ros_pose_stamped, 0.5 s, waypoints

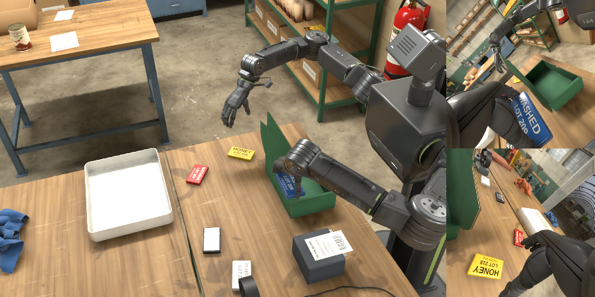R 496 -360 955, 0 0 -100, 87 49 0, 81, tips 13 -10 103, 18 89 104, 3 90 105, -11 90 102, -24 88 86. L 478 80 1038, 0 0 -100, 4 100 0, 81, tips 12 14 101, 17 -91 104, 3 -89 105, -10 -89 102, -23 -83 88. Base. Camera 842 893 1915, -17 -75 -64, -96 27 -6
right_pose: {position: {x: 0.4963, y: -0.3602, z: 0.9546}, orientation: {x: -0.507, y: -0.862, z: -0.001, w: 0.001}}
right_gripper: {position: 0.0806}
right_thumb: {thumb_x: 0.0125, thumb_y: -0.0104, thumb_z: 0.1033}
right_index: {index_x: 0.0177, index_y: 0.0890, index_z: 0.1043}
right_middle: {middle_x: 0.0033, middle_y: 0.0896, middle_z: 0.1053}
right_ring: {ring_x: -0.0105, ring_y: 0.0899, ring_z: 0.1022}
right_little: {little_x: -0.0237, little_y: 0.0878, little_z: 0.0858}
left_pose: {position: {x: 0.4778, y: 0.0800, z: 1.0385}, orientation: {x: 0.018, y: 1.000, z: -0.001, w: 0.002}}
left_gripper: {position: 0.0806}
left_thumb: {thumb_x: 0.0119, thumb_y: 0.0140, thumb_z: 0.1014}
left_index: {index_x: 0.0174, index_y: -0.0906, index_z: 0.1036}
left_middle: {middle_x: 0.0033, middle_y: -0.0893, middle_z: 0.1054}
left_ring: {ring_x: -0.0101, ring_y: -0.0889, ring_z: 0.1017}
left_little: {little_x: -0.0231, little_y: -0.0828, little_z: 0.0885}
base: {forward: 0.0000, left: 0.0000, turn_left: 0.000}

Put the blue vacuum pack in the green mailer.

right_pose: {position: {x: 0.4961, y: -0.3597, z: 0.9549}, orientation: {x: -0.507, y: -0.862, z: 0.000, w: 0.001}}
left_pose: {position: {x: 0.3713, y: 0.0461, z: 1.0155}, orientation: {x: 0.008, y: 1.000, z: 0.001, w: -0.002}}
left_gripper: {position: 0.0763}
left_thumb: {thumb_x: 0.0100, thumb_y: 0.0046, thumb_z: 0.1036}
left_index: {index_x: 0.0172, index_y: -0.0830, index_z: 0.1062}
left_middle: {middle_x: 0.0034, middle_y: -0.0845, middle_z: 0.1054}
left_ring: {ring_x: -0.0104, ring_y: -0.0858, ring_z: 0.1028}
left_little: {little_x: -0.0234, little_y: -0.0843, little_z: 0.0884}
base: {forward: -0.0002, left: 0.0002, turn_left: 0.000}
